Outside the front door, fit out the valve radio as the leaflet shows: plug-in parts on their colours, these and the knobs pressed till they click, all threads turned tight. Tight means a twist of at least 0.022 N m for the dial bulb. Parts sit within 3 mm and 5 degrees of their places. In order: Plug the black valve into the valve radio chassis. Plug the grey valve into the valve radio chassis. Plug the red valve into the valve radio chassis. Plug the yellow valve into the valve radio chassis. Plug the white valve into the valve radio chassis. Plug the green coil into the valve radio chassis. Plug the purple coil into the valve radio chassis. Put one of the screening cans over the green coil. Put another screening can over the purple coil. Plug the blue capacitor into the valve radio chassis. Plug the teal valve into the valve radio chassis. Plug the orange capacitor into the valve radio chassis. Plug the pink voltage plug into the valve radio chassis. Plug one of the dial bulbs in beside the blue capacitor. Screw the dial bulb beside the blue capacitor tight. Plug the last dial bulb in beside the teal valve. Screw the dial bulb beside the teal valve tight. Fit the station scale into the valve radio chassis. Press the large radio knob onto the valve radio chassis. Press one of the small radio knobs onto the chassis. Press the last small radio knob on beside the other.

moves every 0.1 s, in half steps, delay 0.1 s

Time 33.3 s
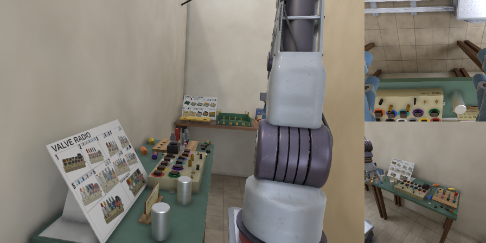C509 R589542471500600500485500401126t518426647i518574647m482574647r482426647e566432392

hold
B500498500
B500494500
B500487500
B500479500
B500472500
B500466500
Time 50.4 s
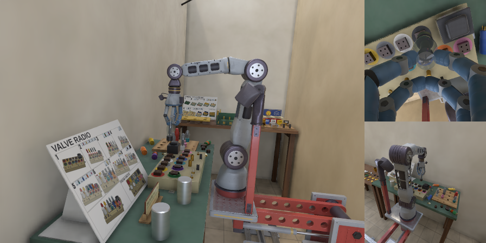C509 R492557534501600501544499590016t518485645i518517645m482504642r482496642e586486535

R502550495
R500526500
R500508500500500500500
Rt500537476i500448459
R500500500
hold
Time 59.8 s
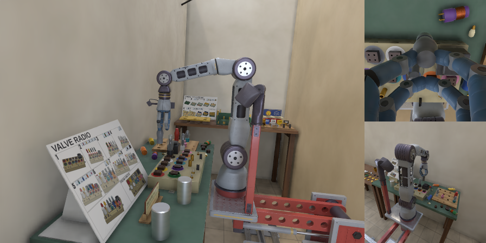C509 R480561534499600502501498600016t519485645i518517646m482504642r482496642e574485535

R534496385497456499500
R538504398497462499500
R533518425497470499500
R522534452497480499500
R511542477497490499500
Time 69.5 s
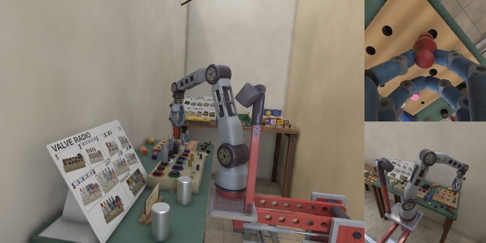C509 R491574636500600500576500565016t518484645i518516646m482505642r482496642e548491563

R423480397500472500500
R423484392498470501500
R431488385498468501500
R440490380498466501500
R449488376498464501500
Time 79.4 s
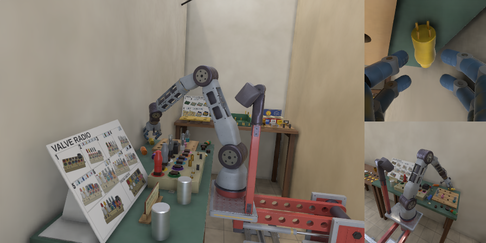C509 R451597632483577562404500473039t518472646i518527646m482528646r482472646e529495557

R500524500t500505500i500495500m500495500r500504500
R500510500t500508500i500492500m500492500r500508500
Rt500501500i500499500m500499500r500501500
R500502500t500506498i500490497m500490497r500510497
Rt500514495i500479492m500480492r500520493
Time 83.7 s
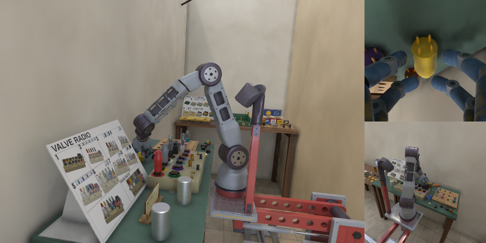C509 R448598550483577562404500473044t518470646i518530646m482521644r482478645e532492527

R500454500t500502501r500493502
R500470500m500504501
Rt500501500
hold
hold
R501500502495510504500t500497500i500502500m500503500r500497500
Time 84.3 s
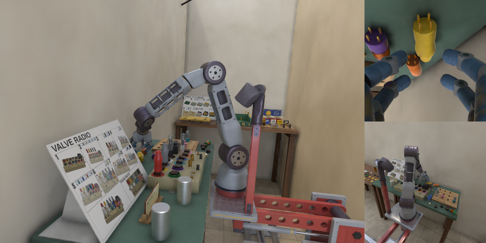C509 R448592550483577562404500473042t518471647i518529647m482528646r482472647e535491528

R504500503492522511500
R505500502486538518500
R508500503484548523500
R508498503481556525500i500501500
R509498505480560527500
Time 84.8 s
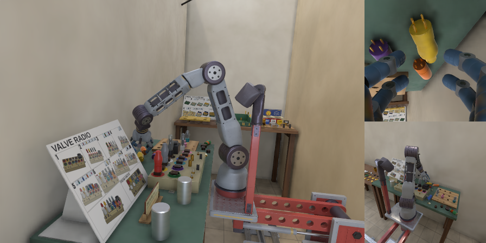C509 R450592551489581558401486501046t518469647i518531647m482531646r482469647e535491529

R507498506480562527500
R507498506481562526500
R506498504482564524500
R506498504482564524500
R507500506482564524500
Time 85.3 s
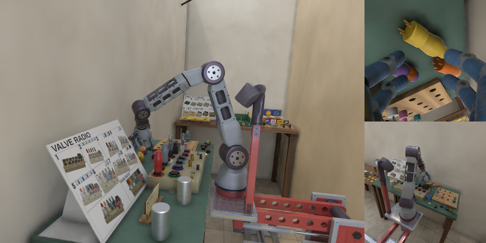C509 R452592551499589546423470556047t518469647i518531647m482531646r482469647e535491532

R507498506484564523500
R507500506483564521500
R505498506482564519500
R506498508484566518500
R505498506486566518500
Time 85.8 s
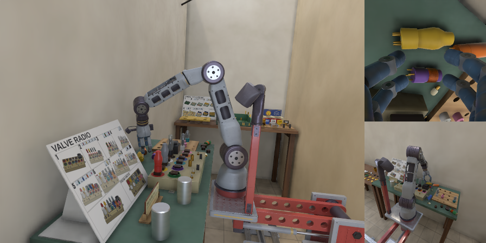C509 R453591552503595531473471592047t518469647i518531647m482531646r482469647e536490535

R503498507485566516500
R502496510485568516500
R501496511484568514500
R500496509484566514500
R497498508484566512500
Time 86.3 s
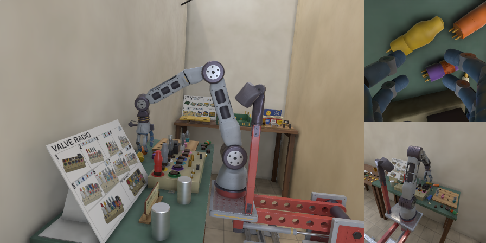C509 R454591554504599516534484593047t518469647i518531647m482531646r482469647e537490538

R495498509485568511500
R493498508485568509500
R493498508484568508500
R493498508484568508500
R489498510484564508500
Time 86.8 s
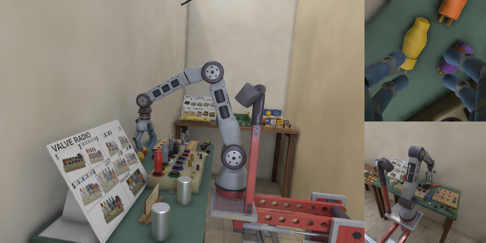C509 R453590556500600500582500557047t518469647i518531647m482531646r482469647e538490541

R479498512487550506500
R468502517490534502500
R467514515
R477524513498506501500
R488520508
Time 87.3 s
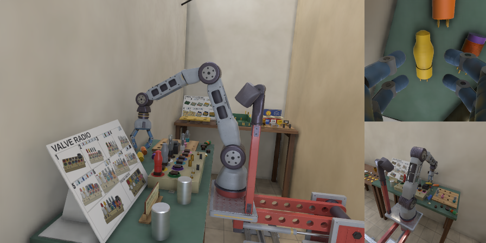C509 R446592559496600492596506527047t518468647i518531647m482531646r482469647e532492544

hold
hold
hold
R499522498506498493500
R499542498509498487500
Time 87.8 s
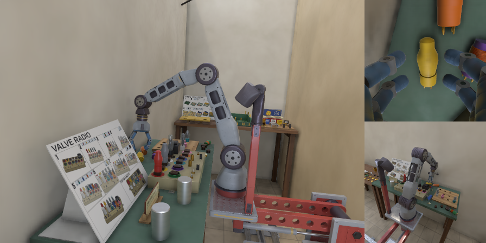C509 R445595559497600493596505527047t518469647i518531647m482531646r482469647e531492544

R499552498
R502542499t500502500i500498500m500499500r500502500
R503528501t500506500i500494500m500495500r500506500
R500514500t500509500i500491500m500492500r500509500
Rt500511500i500489500m500489500r500511500
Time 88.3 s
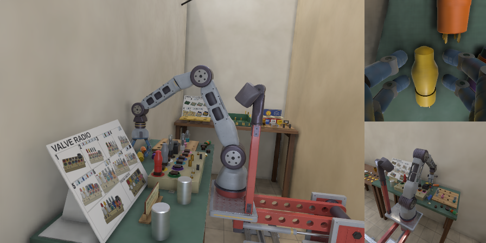C509 R446604559501600496596500528037t518474647i518527647m482527646r482473647e525495545

Rt500511500i500489500m500488500r500511500
Rt500506500i500494500m500492500r500504500
Rt500505500i500494500m500501500r500500499
Rt500507497i500490496m500488496r500513495
Rt500520491i500473487m500470487r500532486
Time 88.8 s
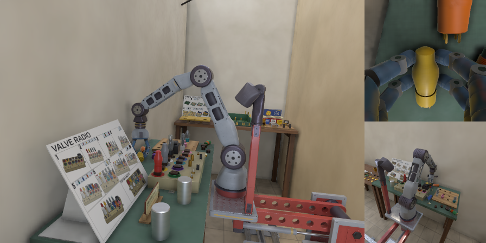C509 R446604559501600496596500528019t518483647i518518647m482523647r482477647e525495545

Rt500530483i500459474m500455474r500545474
Rt500532481i500456471m500452470r500547471
Rt500531482
hold
hold
R500482500
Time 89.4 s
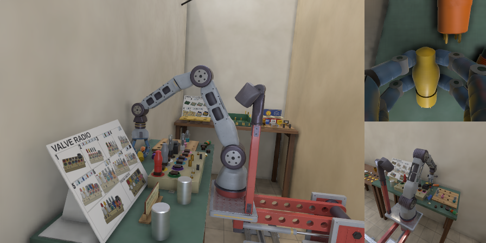C509 R446604559501600496596500528016t518485646i518517646m482522647r482480646e525495545

R502460499
R510434498
R521418497
R535404495
R548400493
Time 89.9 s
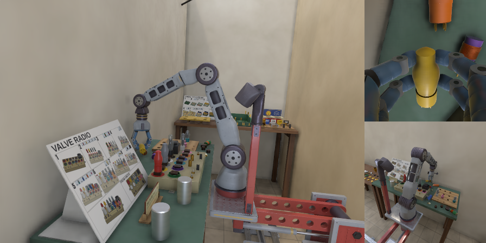C509 R450587559501600496596501528016t518485646i518517646m482522647r482480646e535491542

R556398492
R558400491
R557406489
R553416491
R541436494
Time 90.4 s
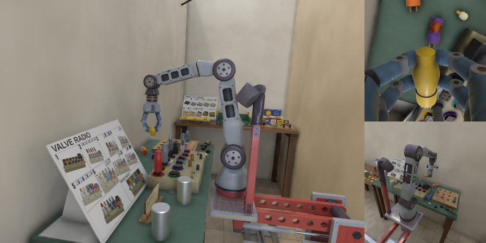C509 R464563556500600496596501528016t518485646i518517646m482522647r482480646e555486538

R527454496
R514476498
hold
hold
hold
hold
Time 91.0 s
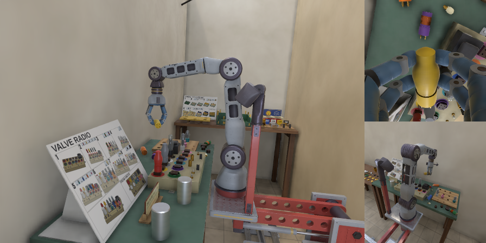C509 R468556556501600496596500528016t518485646i518517646m482522647r482480646e559485537

B500505500
B500515500
B500527500
B500538500
B500548500
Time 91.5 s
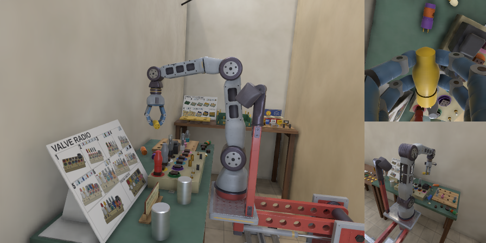C509 R467557547501600496596500528016t518485646i518517646m482522647r482480646e557485528

B500556500
B501563500
B501567500
B500570500
B500571500
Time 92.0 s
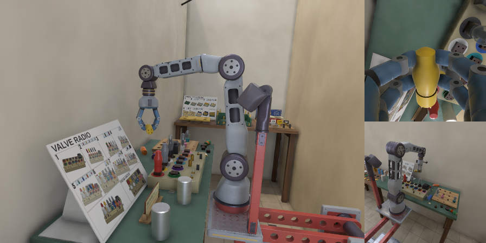C509 R461556515501600496596500528016t518485646i518517646m482522647r482480646e552485496

B500570499
Rt500530483m500453470r500545473 B500567499
B500562500
B500556500
B500548500
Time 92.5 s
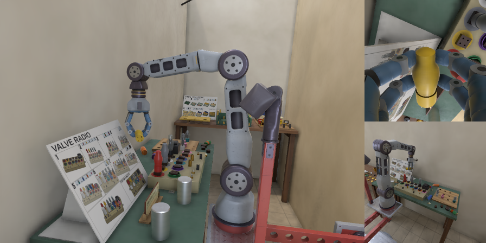C509 R456557482501600496596500528016t518485646i518517646m482522647r482480646e547485463

B501538500
B500527500
B500516500
hold
hold
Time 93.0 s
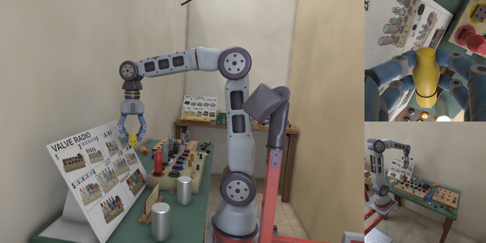C509 R454557469501600496596500528016t518485646i518517646m482522647r482480646e545485451

hold
hold
hold
R517500517
R531500532500496500500
R537500536502480495500
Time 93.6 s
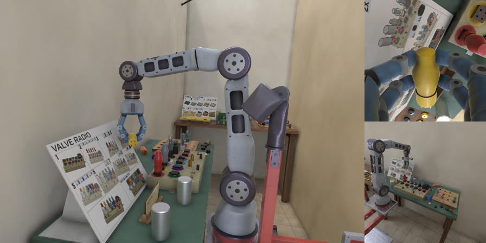C509 R456557472501600496596500528016t518485646i518517646m482522647r482480646e547485451

R529500528504460489500
R520500519507442486500
R515500513508434483500
R511500508507430481500
R509500509504430480500
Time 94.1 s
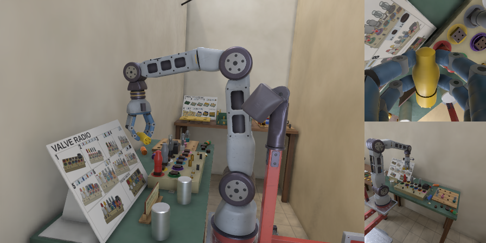C509 R463557478512599503575489565016t518485646i518517646m482522647r482480646e545485451

R508500507503430479500
R507502506502430477500
R509502505500432476500
R510500507496434473500
R508500507496434473500
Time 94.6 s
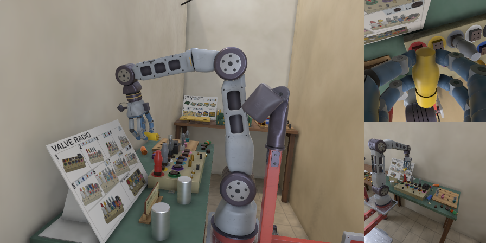C509 R465557480525595516520478595016t518485646i518517646m482522647r482480646e541486451

R507502506495432471500
R509502505493434470500
R507502506492436468500
R507500506492436468500
R506502504491436467500
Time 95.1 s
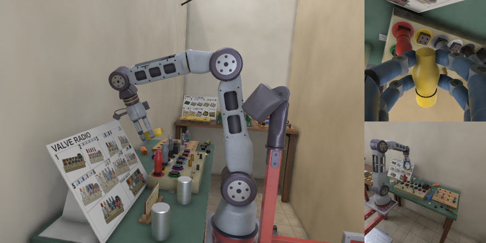C509 R467557482536588530459486590016t518485646i518517646m482522647r482480646e537486451

R509502505490436465500
R509502505489438463500
R509500505488440461500
R506502504488440459500
R508502503487442458500
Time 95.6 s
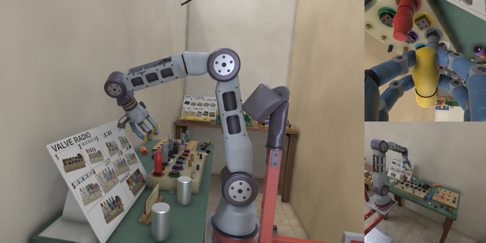C509 R470557484543579544417514554016t518485646i518517646m482522647r482480646e534487450

R508502503487442458500i500457471m500453469
R507502506486444456500
R509500505488446455500
R509502505487446453500
R509500505486448451500
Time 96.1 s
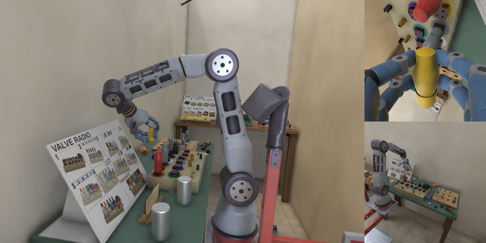C509 R472557485546567558415552507016t518485646i518517646m482521646r482480646e533487448

R509502505485450450500
R508502503487450449500
R509502505487452449500
R509502505486452447500
R511502504487454444500
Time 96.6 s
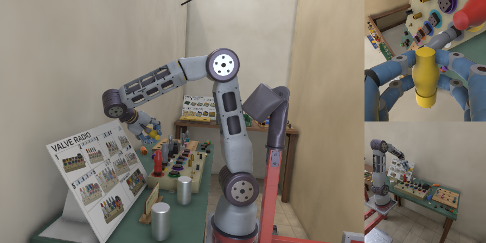C509 R474557487545554571453582468016t518485646i518517646m482521646r482480646e533487447

R511502504487456444500
R509502505489458443500
R511500504488460442500
R511502504489460439500
R511502506491462438500
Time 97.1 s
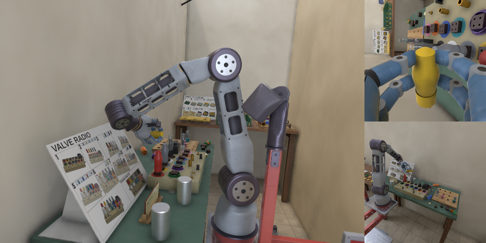C509 R476557488539541582513586451016t518485646i518517646m482521646r482480646e534487446

R511502506491464438500
R512502503493464437500
R512504503493466437500
R511506504494468436500
R511510504496468435500
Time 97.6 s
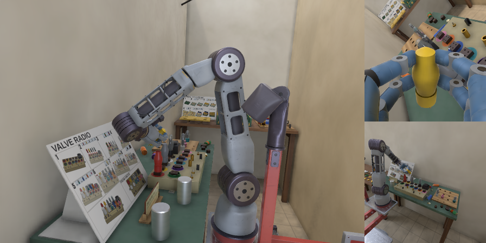C509 R479557490530526592570559460016t518485646i518517646m482521646r482480646e536487445

R511512504498470435500
R511514504497472433500
R508520503499474436500
R511542504500480453500
R508564503500488471500
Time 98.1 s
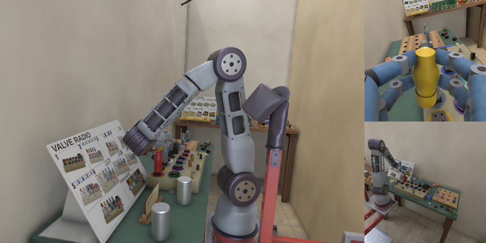C509 R481561491518514598598509481016t518485646i518517646m482521646r482480646e535487444

R505566502
R503552501498500496500
R501528502
R500510500
hold
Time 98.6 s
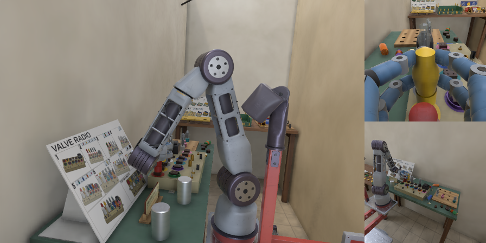C509 R482573491516512598599500484016t518485646i518517646m482521646r482480646e526489442

hold
R497508499500498500500
R495514498
R495514498
R497508499
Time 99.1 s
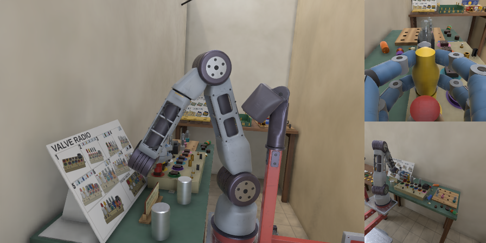C509 R481576491515512598599500485016t518485646i518517646m482521646r482480646e524490441

R500506500
R500508500
R500508500
R500508500
R500508500498500501500
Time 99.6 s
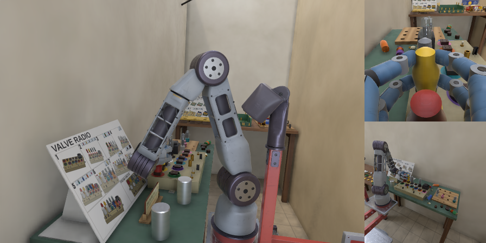C509 R481577491515512598599500485015t519485646i518517646m482521646r482480646e522490441

Ri501457472m501453470r501545474
Rt500530482m500454472r500546472
hold
hold
R498500501
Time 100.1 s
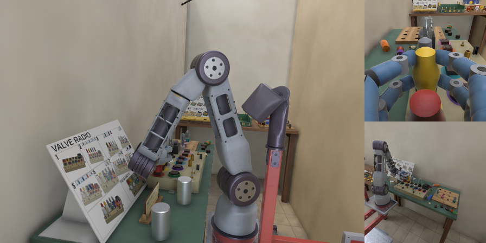C509 R481577491514513598599500486015t519485646i518517646m482522646r482480646e523490441

R498494501
R500492500
R499494498500500500500
R499500498
R500504500
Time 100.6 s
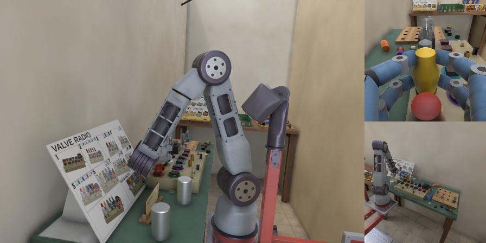C509 R481576491514513598599500485015t519485646i518517646m482522646r482480646e524490441

R500506500
R500506500
R500508500
R500508500
hold
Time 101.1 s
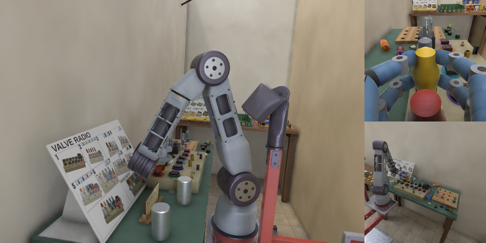C509 R481577491514513598599500486015t519485645i518517646m482522646r482480646e523490441

hold
R498500501
R500494500
R502492499500492500500
R501494497500482500500
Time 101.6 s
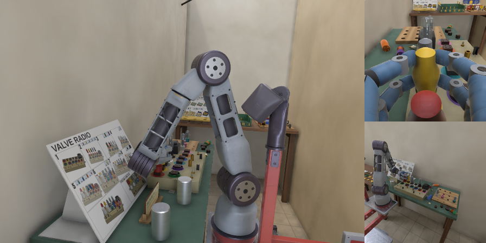C509 R481576491512513598599500488015t519485645i518517646m482522646r482480646e525490441

R503498496500476500500
R504500498500478500500
R502502499500486500500
R500504500500494500500
R500506500
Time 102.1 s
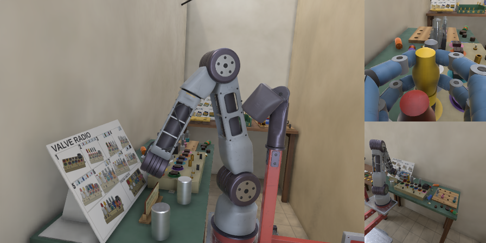C509 R481576490498513599600500502015t519485645i518517646m482522646r482480646e530488441

R500508500
R500508500
R500510500
hold
hold
R500502500
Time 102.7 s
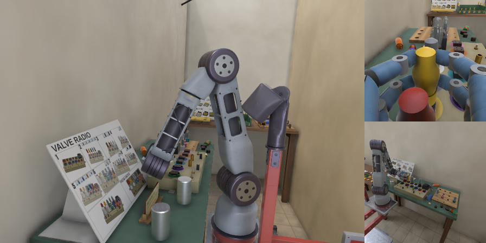C509 R481576490497512599600500503015t519485645i518517646m482522646r482480646e530488441

R500496500
R498494501500510500500
R498494501500520500500
R496496502500524500500
R498496501500522500500
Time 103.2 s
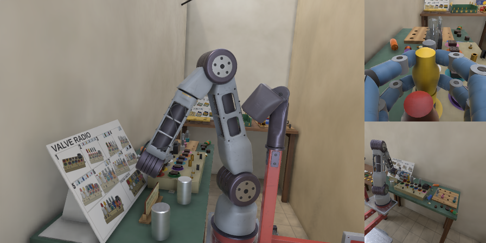C509 R481575490508513599600500492015t519485645i518517646m482522646r482480646e527489441

R497498499500514500500
R500500500500506500500
R500498500
hold
R500500500
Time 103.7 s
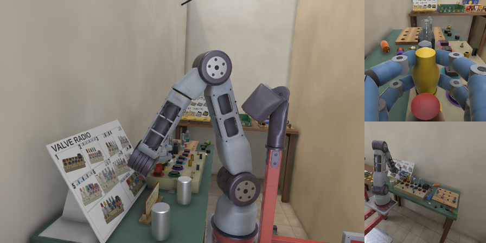C509 R481575490515513598599500485015t519485645i518517646m482522646r482480646e525490441

R499502503498500501500
R500504504495502503500
R502506504
R500508500
R497506499
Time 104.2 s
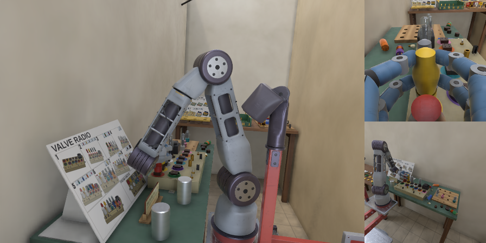C509 R481576491515515598599501484015t519485645i518517646m482522646r482480646e525490442

R496502500
R497502499
R500502496
R503502496
R505502497
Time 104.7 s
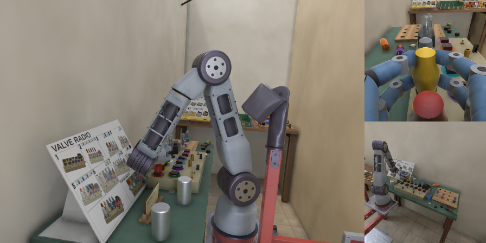C509 R481576490515515598599501485015t519485645i518517646m482522646r482480646e524490441

R507502501
R506502504
R503502505
R498502505
R496502506
